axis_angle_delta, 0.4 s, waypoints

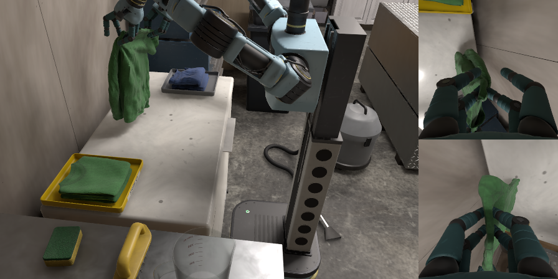R 582 -117 335, 56 29 -78, -83 25 -50, 0, tips 19 -7 132, 19 8 132, -19 9 133, -19 -6 133. L 623 99 393, 55 -10 -83, 83 -9 55, 31, tips 19 28 131, 19 -19 131, -19 -13 132, -19 1 125. Base. Camera 193 1132 764, 10 -80 -59, -99 -13 1

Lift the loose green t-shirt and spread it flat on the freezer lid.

right position: -8.5 4.6 -4.1; rotation: 0.81 0.35 0.47 28.6; thumb: 0.0 3.2 -2.2; index: 0.0 -4.2 -3.5; middle: 0.0 -4.4 -3.6; ring: 0.0 4.4 -3.8
left position: -10.8 0.5 1.9; rotation: 0.04 0.66 0.75 8.6; gripper: 3.2; index: 0.0 0.0 -0.1; middle: 0.0 1.4 -0.6; ring: 0.0 -0.6 -0.4
base: 0.0 0.0 0.0
